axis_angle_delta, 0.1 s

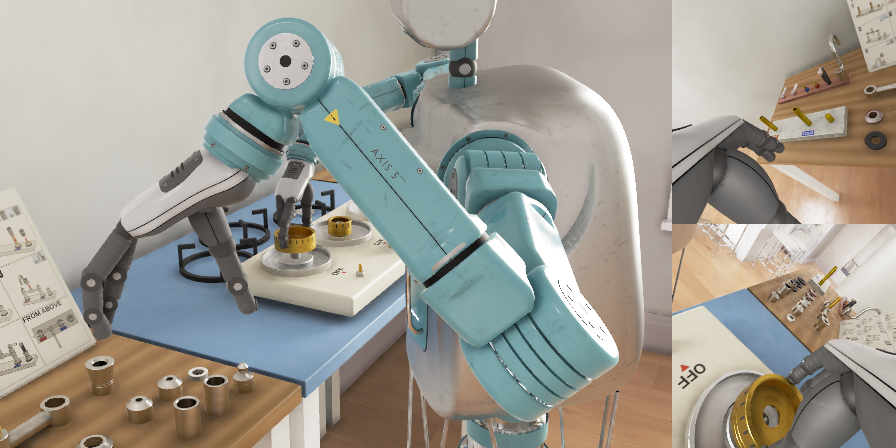R 341 -347 106, 1 0 -100, 46 89 1, 50, tips 14 3 125, 15 90 126, 6 45 63. L 389 488 342, 0 0 -100, -97 -25 0, 96, tips 15 12 123, 21 -106 124, 4 -106 125. Base. Camera 250 1107 628, 1 -95 -33, -100 0 -2

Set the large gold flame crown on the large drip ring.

right position: 0.0 0.0 -0.6; rotation: 0.04 0.82 -0.57 0.9; gripper: 3.4; thumb: 0.1 1.2 0.0; index: 0.0 -1.2 0.0; middle: 0.0 0.0 0.0
left position: 0.0 0.0 0.0
base: 0.0 0.0 0.0
